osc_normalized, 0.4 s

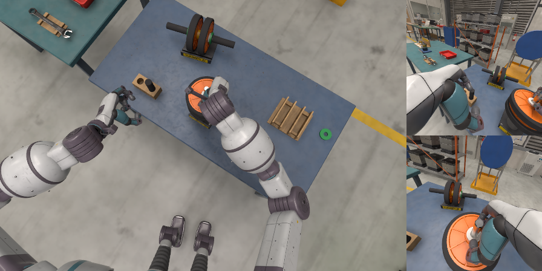R 735 25 231, -2 35 -94, 92 -36 -16, 21, tips 25 30 134, 25 86 135, 8 55 78. L 614 264 300, 33 -51 -80, -84 -54 0, 29, tips 24 -24 133, 24 -92 135, 8 -54 93. Camera 408 -39 1154, 18 5 -98, 21 -98 -1

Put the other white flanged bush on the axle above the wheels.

[0.000, 0.000, 0.000, 0.000, 0.000, 0.000, 0.49, -0.001, -0.039, 0.001, -0.007, 0.045, -0.007, 0.000, 0.000, 0.044, 0.000, 0.000, 0.000, 0.000, 0.000, 0.000, 0.50, 0.000, 0.000, 0.000, 0.000, 0.000, 0.000, 0.000, 0.000, 0.000]
